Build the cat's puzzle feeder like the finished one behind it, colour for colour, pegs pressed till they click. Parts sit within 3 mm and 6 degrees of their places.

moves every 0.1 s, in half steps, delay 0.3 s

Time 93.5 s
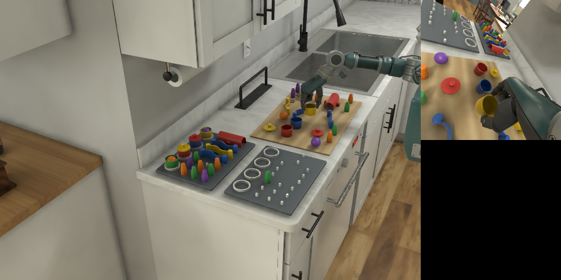C531 R593716666500600500404500473028t515517624i515576625m506543566r490540559l479540554e693678661

R432498409m500501499r499501499l500501499
R432500409
R434498408
R434498408m500501499r500502499l500501499
R432500409
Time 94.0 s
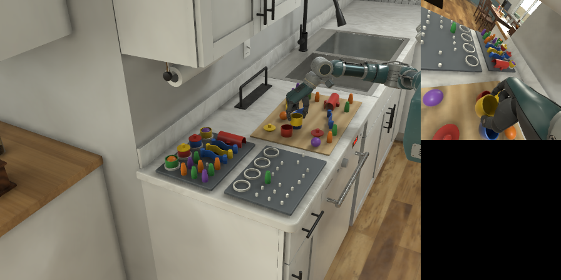C531 R574716642500600500404500473028t515517624i515576625m506544563r490541557l479541552e674684660

R433506410
R432510412
R443518424e434510469
R460526446
R480524469
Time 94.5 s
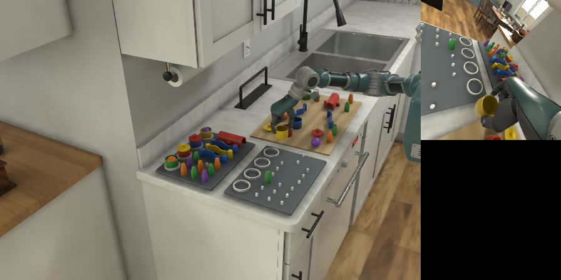C531 R556717619501600500404501473029t515517624i515576625m506545562r490543556l478542550e651688652

R495514487
hold
hold
hold
hold
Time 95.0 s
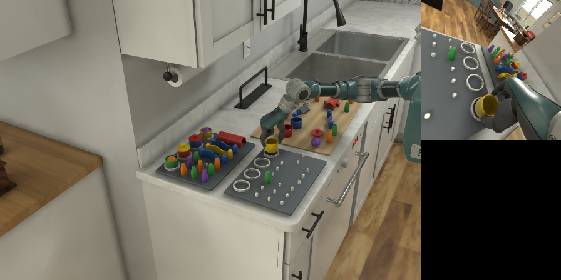C531 R548722609500600500404500473029t515517624i515576625m506545562r490543556l478542550e645690648

R501502496
R499506494
R499512494
R501514496
R502514497
R501512498
